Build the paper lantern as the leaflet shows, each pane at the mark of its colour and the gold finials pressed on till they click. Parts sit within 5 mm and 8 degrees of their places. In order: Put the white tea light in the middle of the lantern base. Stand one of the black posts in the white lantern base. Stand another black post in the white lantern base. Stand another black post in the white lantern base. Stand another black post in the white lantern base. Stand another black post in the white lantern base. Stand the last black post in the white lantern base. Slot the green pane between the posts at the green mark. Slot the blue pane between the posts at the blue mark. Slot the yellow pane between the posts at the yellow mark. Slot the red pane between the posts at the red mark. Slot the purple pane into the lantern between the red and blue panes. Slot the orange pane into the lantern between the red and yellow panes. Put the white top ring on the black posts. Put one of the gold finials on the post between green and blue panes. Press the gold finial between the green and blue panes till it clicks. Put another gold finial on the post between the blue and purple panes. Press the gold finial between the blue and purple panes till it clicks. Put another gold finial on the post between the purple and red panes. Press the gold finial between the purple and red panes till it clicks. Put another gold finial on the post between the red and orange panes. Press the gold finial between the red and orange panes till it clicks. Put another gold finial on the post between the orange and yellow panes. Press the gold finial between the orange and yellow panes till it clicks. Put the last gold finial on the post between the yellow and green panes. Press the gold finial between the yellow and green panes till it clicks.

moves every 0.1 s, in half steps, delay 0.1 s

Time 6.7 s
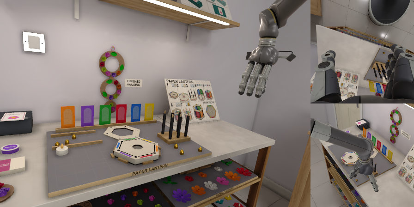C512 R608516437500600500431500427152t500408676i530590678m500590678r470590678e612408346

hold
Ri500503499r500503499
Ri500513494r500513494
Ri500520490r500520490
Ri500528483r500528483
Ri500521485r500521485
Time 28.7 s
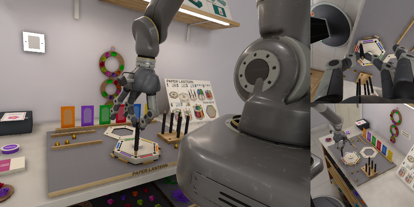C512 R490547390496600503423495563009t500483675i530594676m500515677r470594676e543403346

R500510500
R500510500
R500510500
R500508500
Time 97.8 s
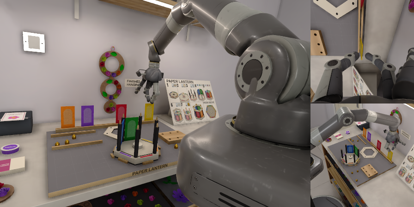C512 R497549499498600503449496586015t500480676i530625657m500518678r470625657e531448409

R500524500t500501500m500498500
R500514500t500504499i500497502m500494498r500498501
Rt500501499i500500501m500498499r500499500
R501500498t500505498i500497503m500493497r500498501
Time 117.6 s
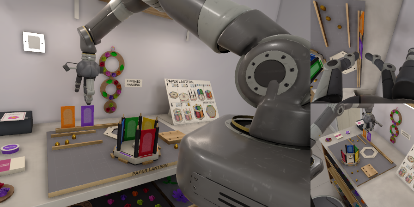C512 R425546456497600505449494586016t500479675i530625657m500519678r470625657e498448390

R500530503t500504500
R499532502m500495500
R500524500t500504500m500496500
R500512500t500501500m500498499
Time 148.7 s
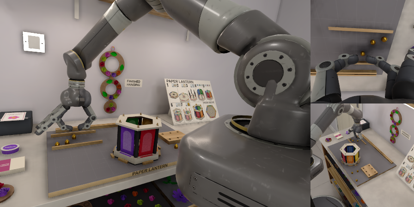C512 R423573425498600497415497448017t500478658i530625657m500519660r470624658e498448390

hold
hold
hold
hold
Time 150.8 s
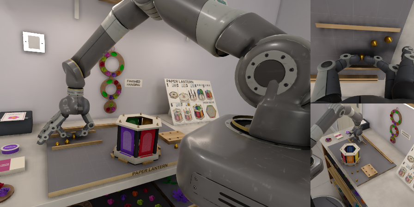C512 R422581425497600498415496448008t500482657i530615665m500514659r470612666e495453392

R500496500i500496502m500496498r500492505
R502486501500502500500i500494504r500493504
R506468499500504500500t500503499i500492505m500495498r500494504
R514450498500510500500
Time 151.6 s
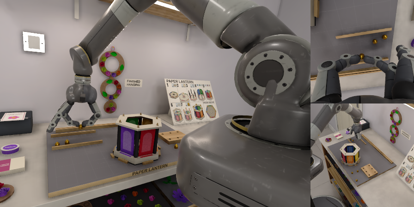C512 R431567424496600499405496470007t500482658i530602673m500513660r470598675e502440387

R561450490500556500500i500496502m500494498r500497501
R560450492498556499500
R558448492498556499500t500504498i500497501m500494497r500498501
R556448491498556499500
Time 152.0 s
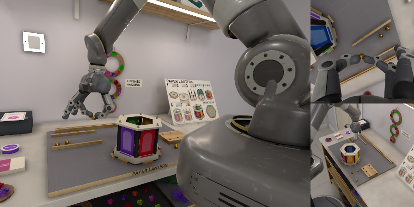C512 R445555422495600501401495514007t500483658i530598675m500513660r470595676e511427378

R556452491500556497500i500497501
R555456493500554497500
R553472492498552499500
R554488490498550499500
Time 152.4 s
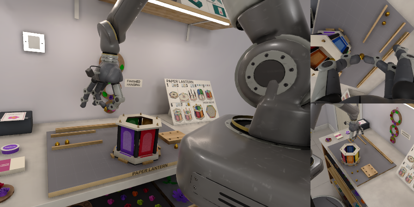C512 R457545420496600503416495554007t500483658i530595676m500513660r470594676e519417368

R559500491498550499500
R560504492500548500500
R549504494500538500500
R534504495501524498500
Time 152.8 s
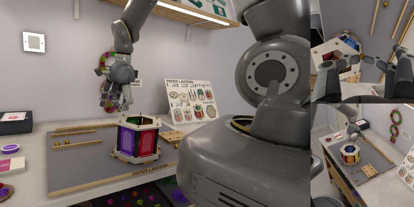C512 R470545418497600504442495582007t500483658i530595676m500513660r470594676e524412362

R517504497500510497500
hold
R502500501500500500500
hold
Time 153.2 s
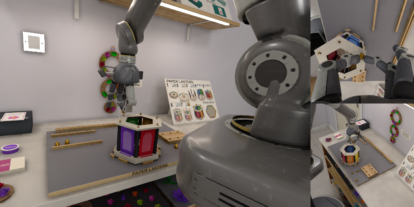C512 R473545418498600504449496586007t500483658i530595676m500513660r470594676e526411361

hold
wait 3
R500502500
R500506500
R501508498
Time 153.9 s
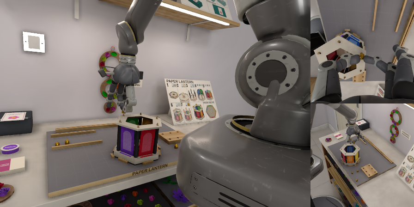C512 R473545418498600504449496586007t500483658i530595676m500513660r470594676e526411361

R501508498
R500510500
R500508500t500502499m500497499
R502506501t500501500m500499500
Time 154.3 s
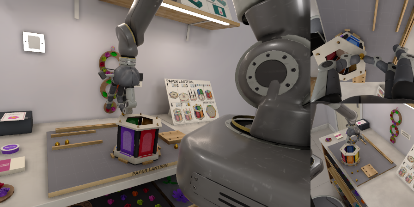C512 R473547418498600504449496586007t500483658i530595676m500513660r470594676e525412362

Rt500498500m500502500
R500498500t500497500m500503500
R500494500
R500490500i500510495m500503500r500510495
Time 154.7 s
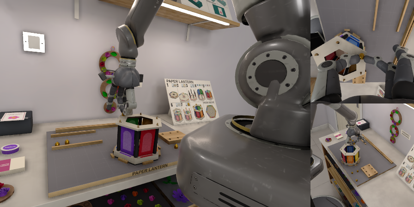C512 R473548418498600504449496586010t500481658i530595676m500515660r470594676e525412362

R500488500t500503499i500529481m500497499r500530481
R500492500t500505498i500523486m500494497r500523486
R500494500t500506500i500519486m500495500r500519486
R499494502m500496501
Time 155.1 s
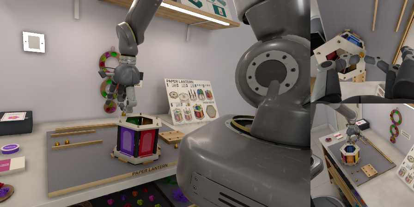C512 R473546418498600504449496586008t500482658i530617663m500514659r470617663e526411361

R499494502t500503501m500497502
Rt500504500m500495500
Rt500504500m500496500
Rt500504500
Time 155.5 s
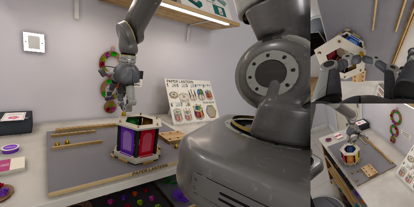C512 R473545418498600504449496586000t500487658i530624657m500509660r470624657e526411361

Rt500501499i500498502m500496498r500498502
R500504500t500502498i500496504r500494505
R500508500i500494505r500493506
R501510498i500492506m500496498r500494505
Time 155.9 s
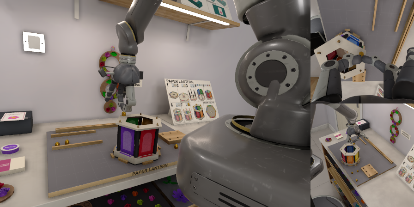C512 R473545418498600504449496586000t500488658i530622659m500508660r470621660e526411361

R501510498i500492506r500494505
R502514497t500503499m500494497r500496503
R502518497i500498502r500499501
R502520497t500502500r500501499
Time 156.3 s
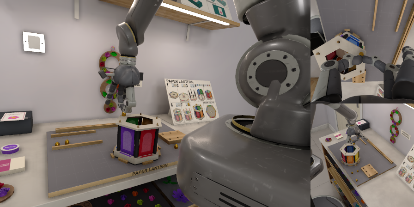C512 R473546418497600504449495586000t500490655i530614665m500508659r470615665e525412361

R504524498i500501499m500494498
R504528498r500502498
R504530495t500501502r500500499
R504534495r500499500
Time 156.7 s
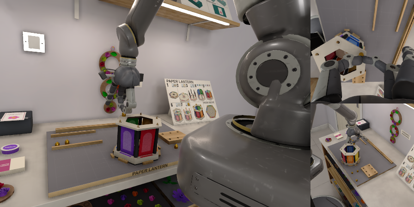C512 R474547418497600504449495586000t500490654i530614665m500509658r470617664e525412362

R499500502r500499501
hold
hold
Ri500499501m500493497r500498501
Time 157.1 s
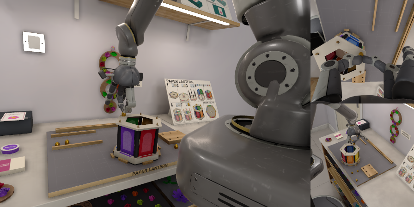C512 R473547418498600504449495586000t500490655i530615665m500508660r470616664e525412361

Rt500503500i500498501m500492497r500497502
Ri500497502m500492496r500497502
Ri500497502m500491496r500497502
R501504498m500492496
R501494498t500499501i500503498m500497498r500502498
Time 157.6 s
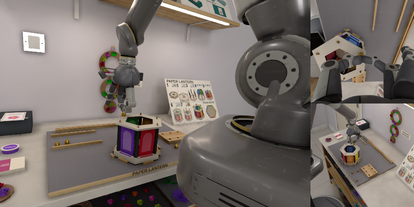C512 R473547418498600504449495586000t500490656i530612666m500508660r470612666e525412361

R500482497500502500500t500493502i500509494m500506500r500509493
R488468496500510500500t500489502i500511492m500512500r500512491
R472466494500520500500i500509492r500510492
R451494489500534500500t500494500
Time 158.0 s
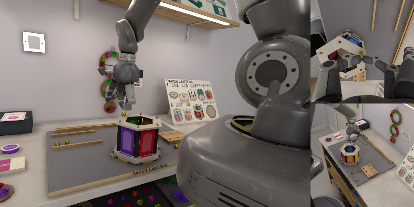C512 R472543418498600504452495588005t500484658i530620661m500512660r470619661e526411359

R436522486503548500500
R431536486503554500500i500502499
R433540486502558501500
R439542485502560501500
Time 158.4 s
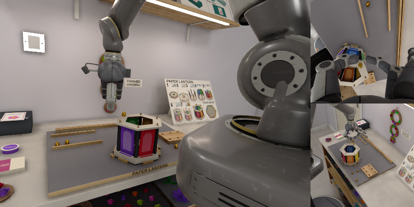C512 R459545415500600505484495599017t500479658i530625656m500519660r470624657e517414359

R439544485503558500500
R439544485504558501500
R438542487504560501500
R439542488503560500500
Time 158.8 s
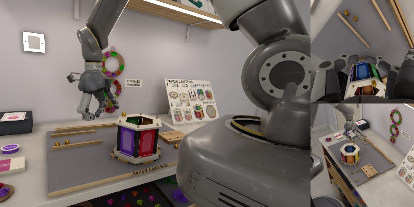C512 R446555412503600507530493595018t500478658i530625657m500519660r470624657e502422359

R439544488503558500500
R438544487503558500500
R436542486503558500500
R432542485503558500500
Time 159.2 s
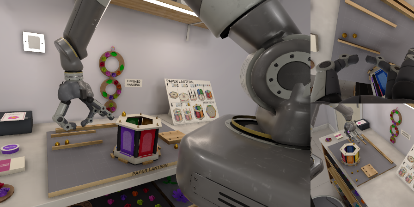C512 R432564409507600506569491572018t500478658i530625657m500519660r470624657e487434356

R431540486503552500500
R445532490500538500500
R466522492500524500500
R487510498
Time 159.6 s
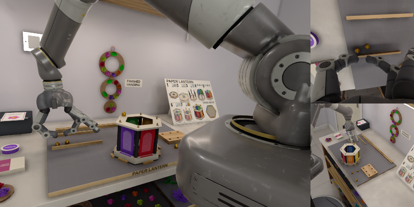C512 R418573406511599504591489540018t500478658i530625657m500519660r470624657e475448353

R496502499500502503500
R500498500
hold
hold
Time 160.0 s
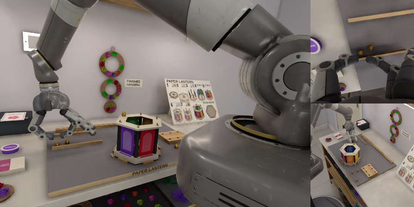C512 R416574405510599503593489535018t500478658i530625657m500519660r470624657e473450353

hold
hold
R500518500
R499534502t500505500m500496500
R500534503t500502500i500499501m500498499r500499501
